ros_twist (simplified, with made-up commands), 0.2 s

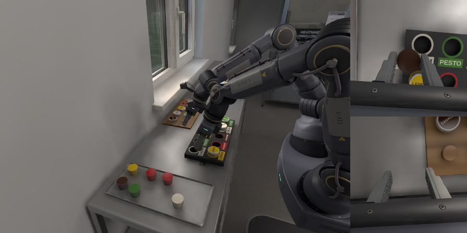R 597 -45 78, 42 0 -91, 1 -100 0, 53. L 493 116 88, 34 0 -94, 0 -100 0, 37. Base. Camera 335 729 556, 33 -81 -49, -93 -37 -3

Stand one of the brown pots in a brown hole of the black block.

right_twist: {linear: {x: 0.136, y: -0.111, z: 0.000}, angular: {x: 0.00, y: 0.00, z: 0.00}}
right_gripper: {position: 0.053}
left_twist: {linear: {x: -0.070, y: -0.215, z: 0.001}, angular: {x: 0.00, y: 0.00, z: 0.00}}
left_gripper: {position: 0.035}
cmd_vel: {linear: {x: 0.000, y: 0.000}, angular: {z: 0.00}}
